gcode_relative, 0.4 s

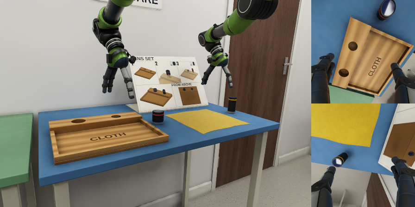R 468 -493 139, 0 0 -100, 100 0 0, 126, tips 0 -75 146, 12 74 147, -12 74 147. L 568 35 139, 0 0 -100, -100 0 0, 126, tips 0 75 145, 12 -74 147, -12 -74 147. Base. Camera -50 468 268, 68 -69 -22, -71 -71 2

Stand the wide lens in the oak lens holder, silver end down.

T1 G91 G1 X1.2 Y-2.2 Z-0.4 A-0.9 B-1.1 C3.0 S123.8
T1 M100 (thumb) 0.0 7.0 0.0
T1 M100 (index) 0.0 -7.0 0.0
T1 M100 (middle) 0.0 -7.0 0.0
T2 G91 G1 X0.3 Y0.3 Z-0.2 A0.0 B0.0 C0.0 S123.1
T2 M100 (thumb) 0.0 -8.0 0.0
T2 M100 (index) 0.0 8.0 0.0
T2 M100 (middle) 0.0 8.0 0.0
